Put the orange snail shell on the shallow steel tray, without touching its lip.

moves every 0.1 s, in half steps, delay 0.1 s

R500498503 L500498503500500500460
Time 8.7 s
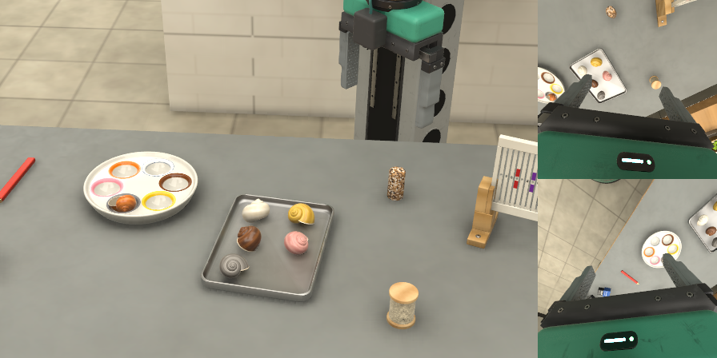C535 R451623540500600500564500423110e419578627 L531638470500600501565501424110e617596502

L491500505500500500460
L479504509500502500460
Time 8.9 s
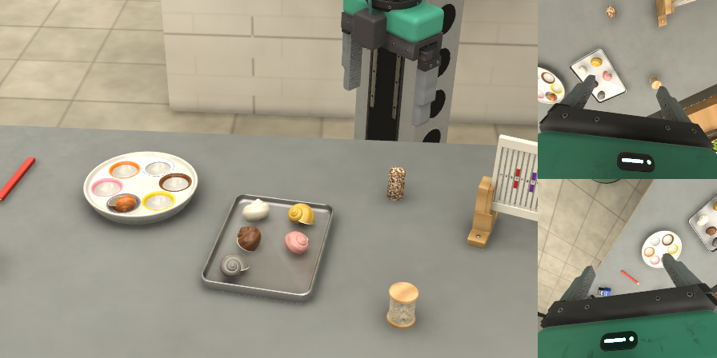C535 R451623539500600501564500423110e419578627 L530638470500600501565501424078e617596502

L453510514499504499462
L423518521497506500500
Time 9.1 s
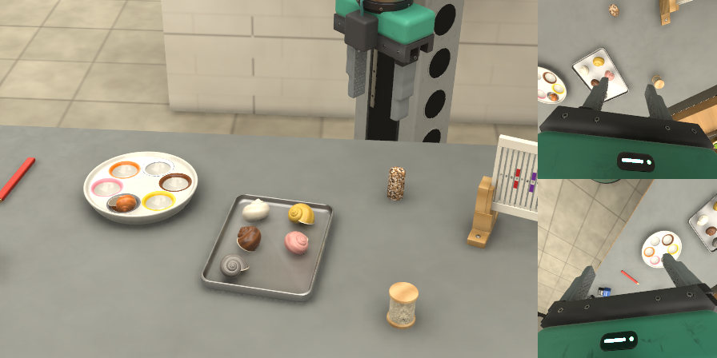C535 R452623539500600501564500423110e419578627 L526640471500600501563500423040e613594500

L405524527497508500500
L400526529500508500500e410462478
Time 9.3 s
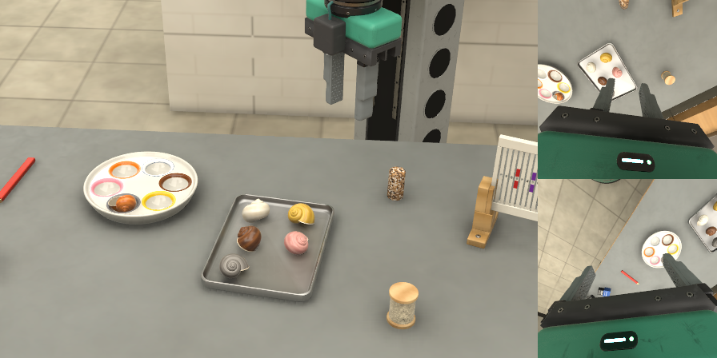C535 R451623539500600501564500423110e419578627 L515643474500600500561499421040e605590498

R501498504 L399528530500508500500e404466481
L400528529499508501500e403474485
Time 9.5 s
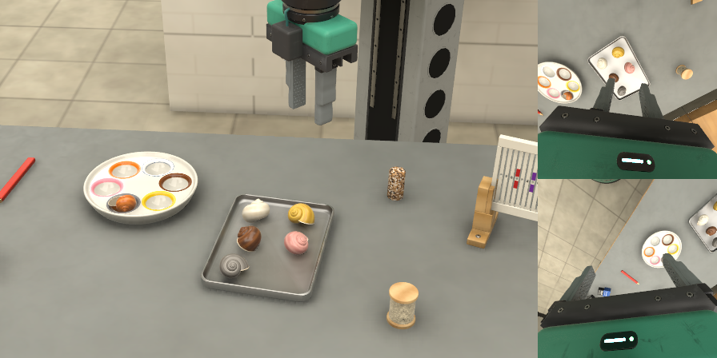C535 R451623539500600501564500423110e419578627 L504646477501600500559499419040e595586496

L397530532499508501500
L399530527497508500500
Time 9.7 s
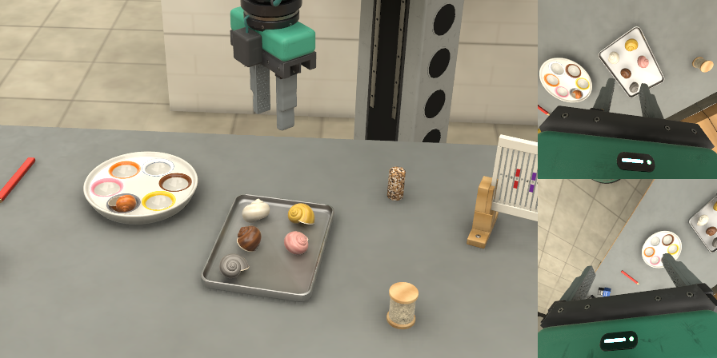C535 R451623540500600501564500423110e419578627 L493649480501600499556499417040e584584495

L399532527497508500500
L400536529499508501500e391504499
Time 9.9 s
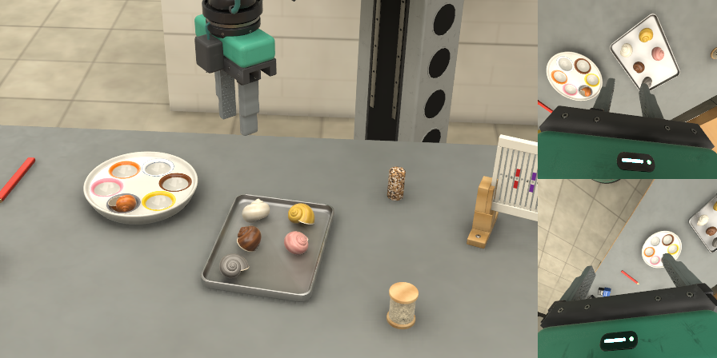C535 R451623540500600501564500423110e419578627 L481653482502600499554498416040e572584494

L403538529499506501500e397506505
L402542527499508501500e392514509
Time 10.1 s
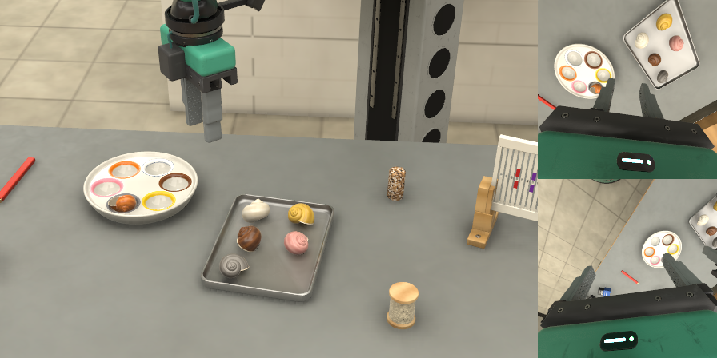C535 R451623540500600501564500423110e419578627 L471658485502600498552498414040e561584494

L406546526499508501500e395524512
L410552525499508501500e402528516
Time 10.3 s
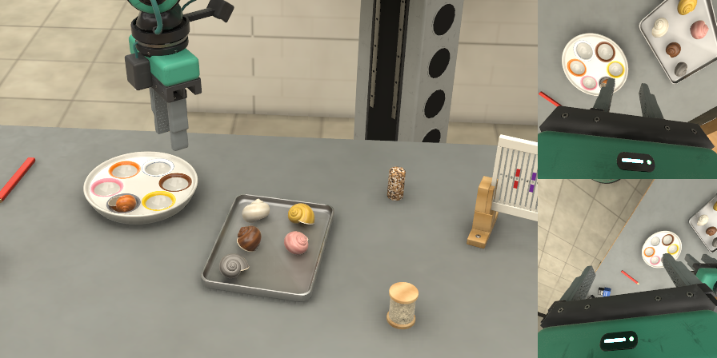C535 R451623540500600501564500423110e419578627 L460663488502600498549497413040e550586496

L427554520499508501500
L450550514497506500500
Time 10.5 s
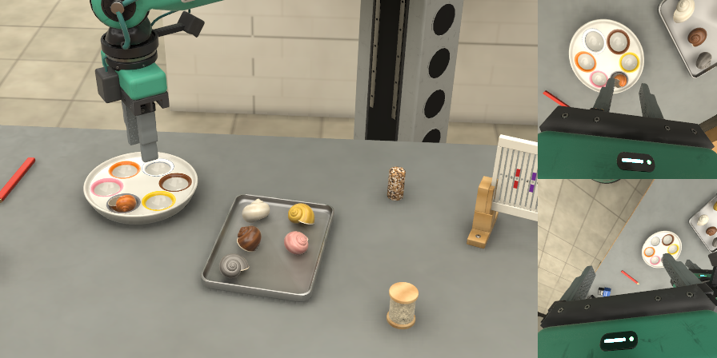C535 R451623540500600501564500423110e419578627 L452670490502600498546497411040e541589498

L473540509499504501500
L489526505
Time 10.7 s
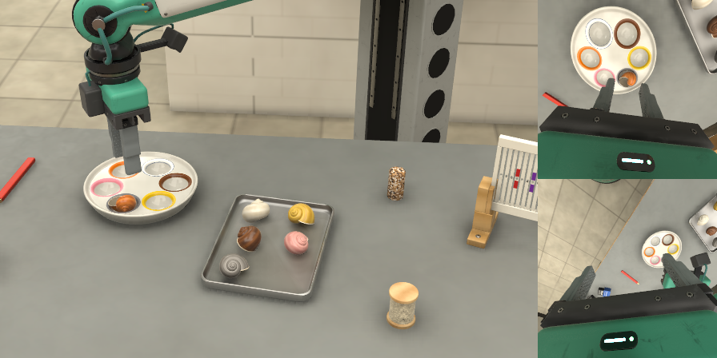C535 R451623540500600501564500423110e419578627 L448675491502600497545497411040e537592498

L497512503499502501500
L500504503
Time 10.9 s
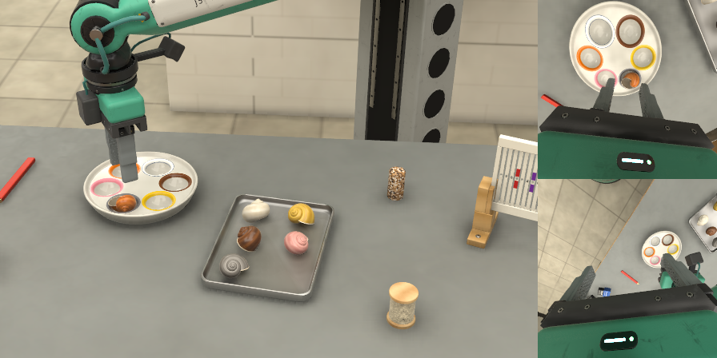C535 R452623540500600501564500423110e419578627 L448676491501600497544497410040e536593498

hold
hold
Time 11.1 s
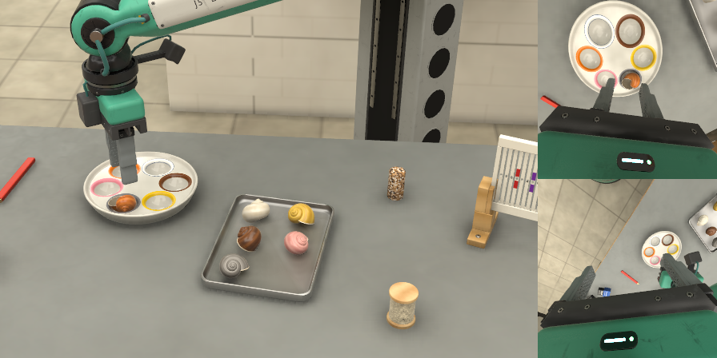C535 R451623540500600501564500423110e419578627 L448677491501600497544497410040e536593498

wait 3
L501496504
hold
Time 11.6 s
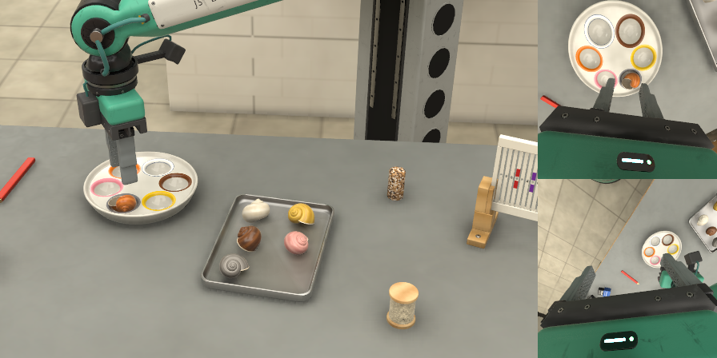C535 R451623540500600501564500423110e419578627 L448677491501600497544497410040e536593498

hold
L501498501
L500508500500496500500
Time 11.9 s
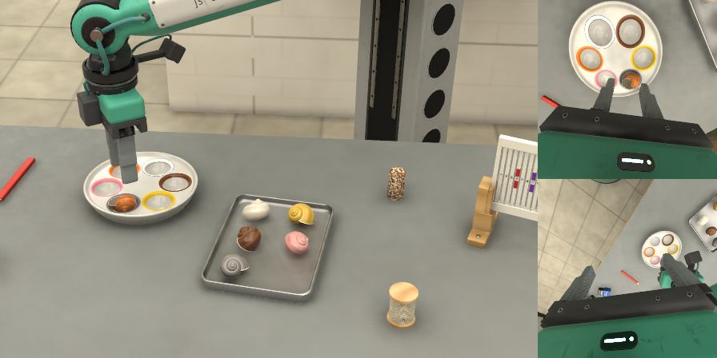C535 R451623540500600501564500423110e419578627 L448676491501600497544497410040e536593498

L500520497500494500500
L500528497500494500500
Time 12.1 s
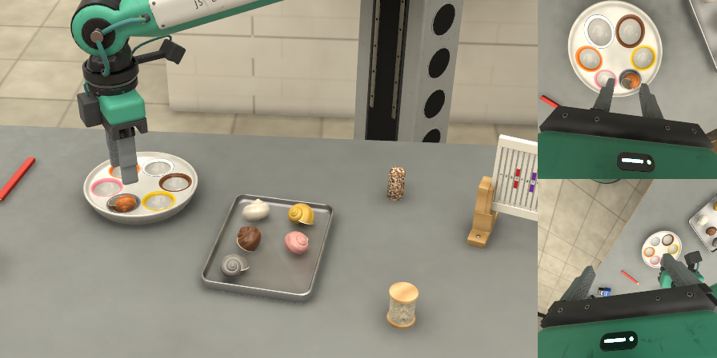C535 R451623540500600501564500423110e419578627 L448678491501600497546497411040e536595498

L500530500500492500500
L500528503e484514504
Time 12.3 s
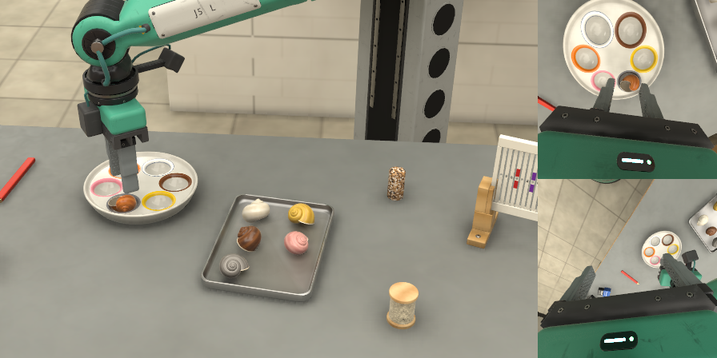C535 R451623540500600501564500423110e419578627 L448682490502600497548497412040e535597498

L500520503499496499500
L500510503
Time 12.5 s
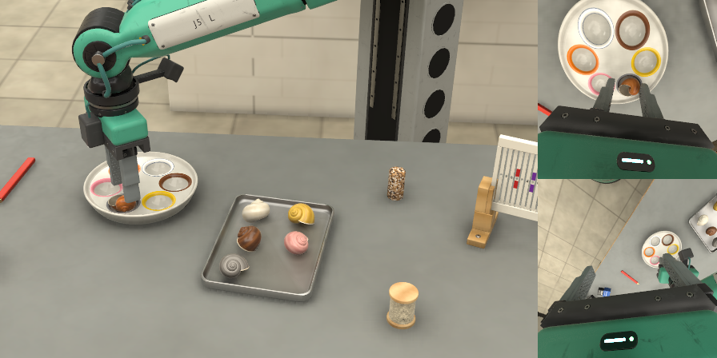C535 R451623539500600501564500423110e419578627 L448685490502600497549497413040e534597499

L501506501
L501502499
